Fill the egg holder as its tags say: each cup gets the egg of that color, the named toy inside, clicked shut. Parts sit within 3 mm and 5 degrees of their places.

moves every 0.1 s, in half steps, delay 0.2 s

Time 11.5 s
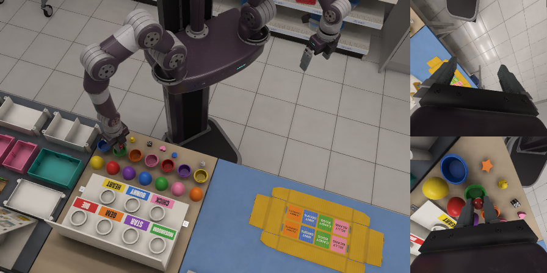C561 R422836426500600500570500571025e429709430 L605748466499600500586500552094e564654507

hold
hold
R502496501
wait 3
R494506500
R487516499
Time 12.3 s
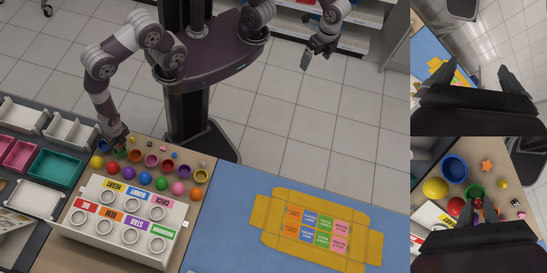C561 R422836426500600500570500571025e429709430 L605748466499600500586500552094e564654507

R489522500
R494522500
R498516499
R500508500500500500510
hold
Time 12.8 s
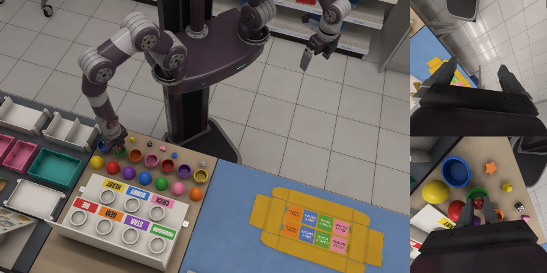C561 R420840425501600500570499571025e427713430 L605748466499600500586500552094e564654507

R502498501
R504484500
R510472495500502500535
R532468478500506500500
R559474458500512500500
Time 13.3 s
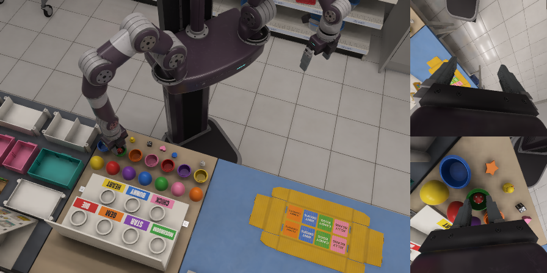C561 R420840425501600500570499571035e427714430 L605748466499600500586500552094e564654507

R577484444500516500500e568486451 Le499500502
R587494441500518500500e574496445
R588500442500518500500e568500438
R588502442500518500500e563500423 Le501500498
R587502441500516500500e562500421 Le500502500
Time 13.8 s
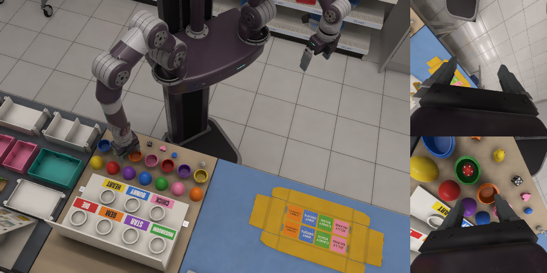C561 R435835413500600500578500563070e441708421 L605748466500600500586500552094e564654507

R585500440500516500500e568500427 Le499502502
R581500439500516500500e570500439 Le499500502
R575500443498516499500e567502448 Le500500500
R558498456498512499500e550500463 Le498500499
R539496470499508497500e533500480
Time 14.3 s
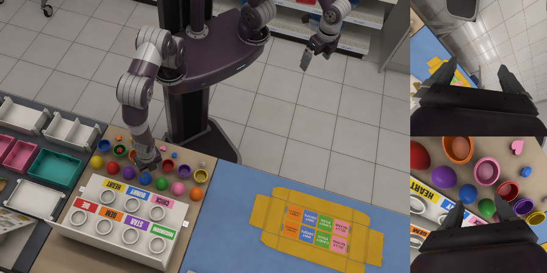C561 R457835397500600501587500550070e460708402 L605748465500600500586500552094e564654507

R518498487e515500489 Le501500498
R503498497498502499500e502500494
R499500502e499500497
Re498500499
hold
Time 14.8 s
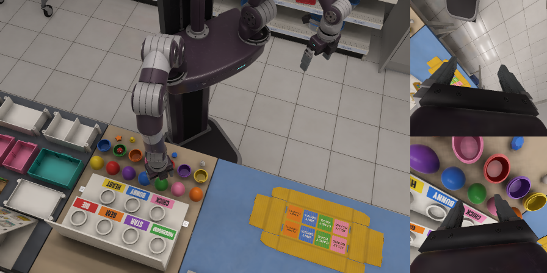C561 R467835390500600501590500544070e468708396 L605748466499600500586500552094e564654507

hold
hold
hold
R499498504
hold
hold
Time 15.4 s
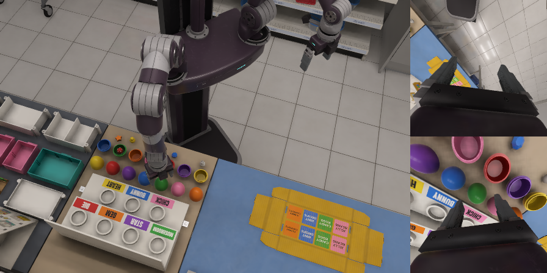C561 R467835389500600500590500544070e468708396 L605748465499600500586500552094e564654507

hold
R499506502
R497518501
R496536500
R495548496
R498550499e497552497 Le501500498
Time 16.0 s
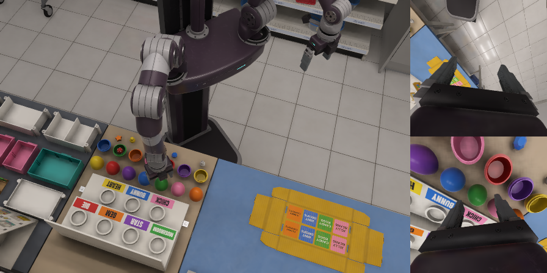C561 R466838390500600500590500544070e467710396 L605748466499600500586500552094e564654507

R500542500e499544502 Le501500498
R499528502
R499514502
R499504502
hold
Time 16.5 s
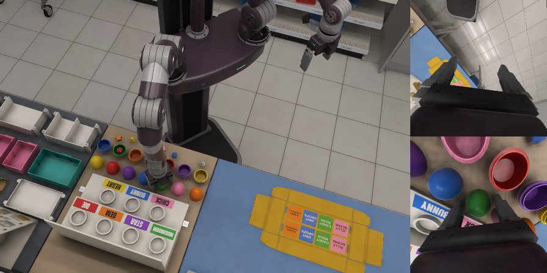C561 R465849389500600501590499544070e467722394 L605748465499600500586500552094e564654507

hold
R501498503500500500473
hold
hold
hold
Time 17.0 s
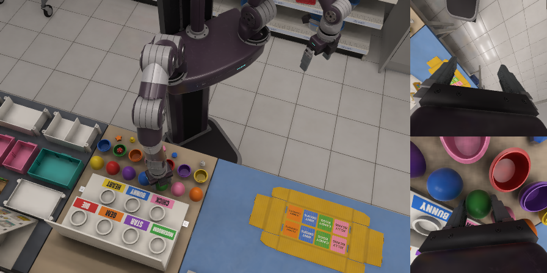C561 R466849389500600501590500544054e466722394 L605748465499600500586500552094e564654507

R499496502
R499484502
R499468502
R494442504
R484426513
R462438533500510500500
R438462551500520500500
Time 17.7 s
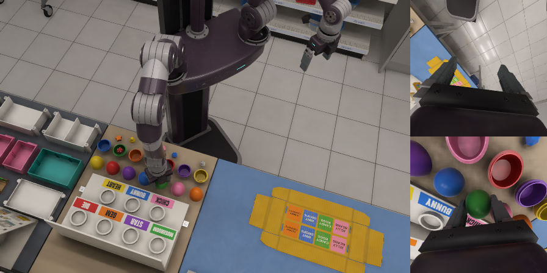C561 R465843389500600500590500544054e466716396 L605748465499600500586500552094e564654507

R423482563503522499500
R418492565502522501500
R418496565502524501500
R420496564501524503500
R422496565502522501500e417496550
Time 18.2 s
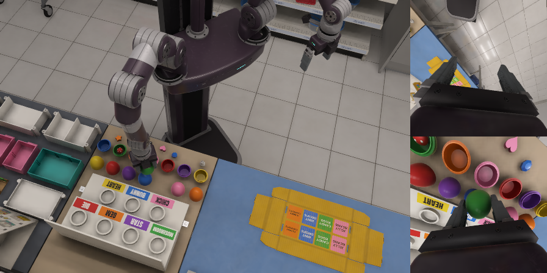C561 R449834402501600500595499531054e450707405 L605748466499600500586500552094e564654507

R422494565500522500500e419496555 Le503494497
R423496563499522502500e427498562
R429498558501522503500e442500563
R445496543501516503500e460498549
R466496528502510501500e475498531
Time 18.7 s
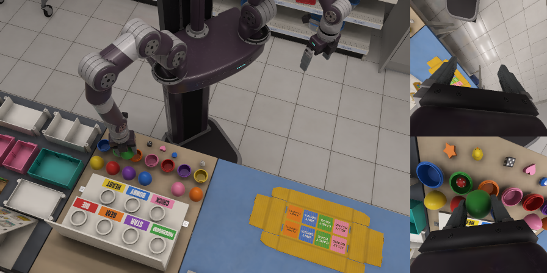C561 R428833419501600500599499511054e429706420 L605748466499600500586500552094e564654507

R484498513e488500515
Re496500505
hold
hold
hold
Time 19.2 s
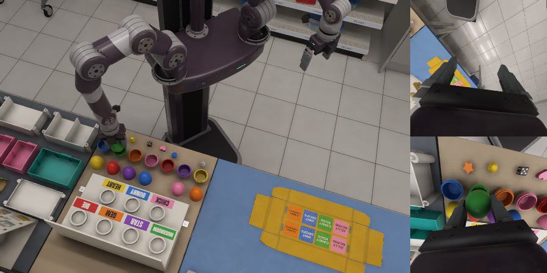C561 R420832425501600500600499503054e423705427 L605748466499600500586500552094e564654507

hold
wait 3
R502512501
R504526501499502502500
R504538501
R503538499
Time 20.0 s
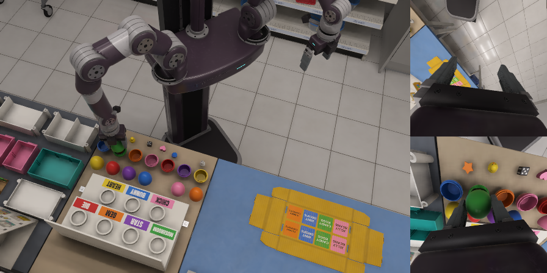C561 R420834425501600501600499503054e423706427 L605748466499600500586500552094e564654507

R500532500
R500524500
R502518501
R502520501
R502520501
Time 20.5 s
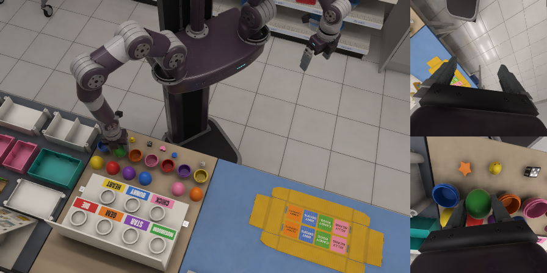C561 R420842425500600500600500502054e421715425 L605748466499600500586500552094e564654507

hold
hold
R501504503
R502484501
R503446497
R508414486
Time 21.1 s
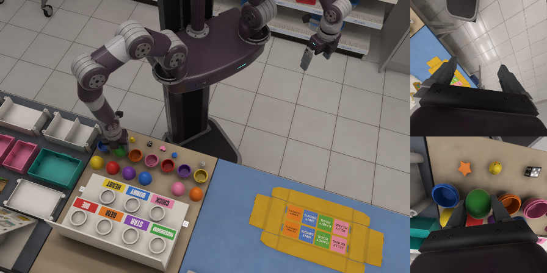C561 R420842425500600500600500502054e421715425 L605748466499600500586501552094e564654507

R523420457
R538446427e552452447 Le500502500
R544472407e548476424 Le500504500
R541486402e542488418 Le500504500
R533492418e534494432 Le500502500
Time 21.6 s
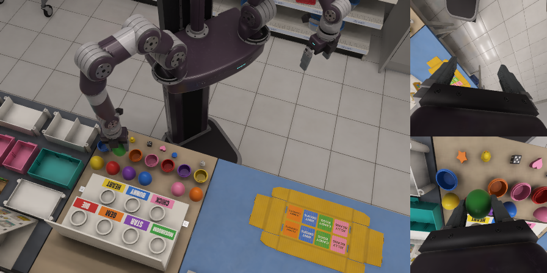C561 R424827417499600500600501502054e430700421 L605748466499600500586500552094e564654507

R523492438500500500500e527496450 Le500502500
R519492450
R521492455
R525492445
R534492423
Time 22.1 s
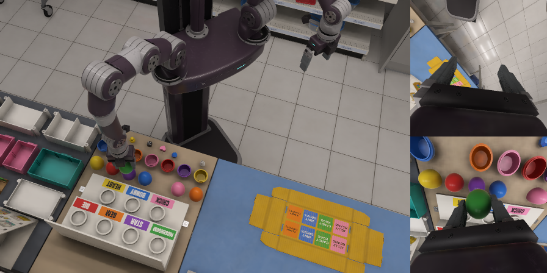C561 R433825397500600500600500501054e438698405 L605748465499600500586500552094e564655507

R543492405
R547494400
R549492399
R549492399
R548492401498500499500
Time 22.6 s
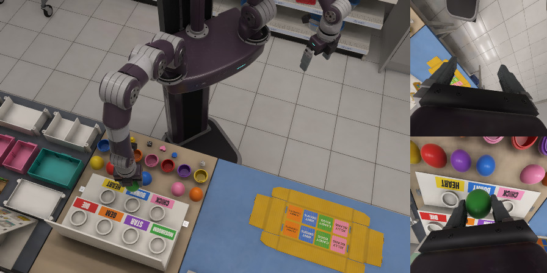C561 R442824377500600501600500501054e450700397 L605748465499600500586500552094e564655507

R547492398
R547494398
R547494398496500500500
R547496398
R547496400494500500500
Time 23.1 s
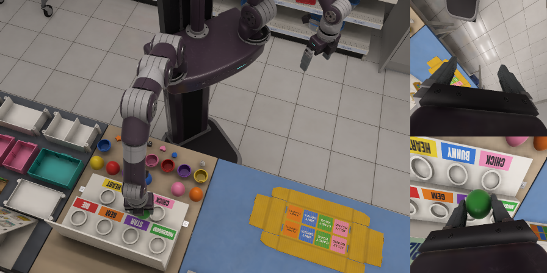C561 R454822349500600501600500502054e462709390 L605748465499600500586500552094e564655507

R541498415492500499500
R530498439
R518500464
R508500486496500499500
hold
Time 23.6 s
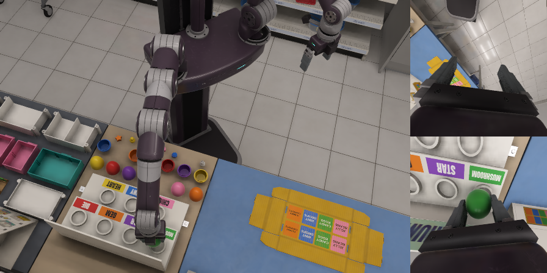C561 R465821326499600498600501502054e470725385 L605748465499600500586500552094e564655507

hold
hold
hold
R502506505
R506516507
R508528507502498501500
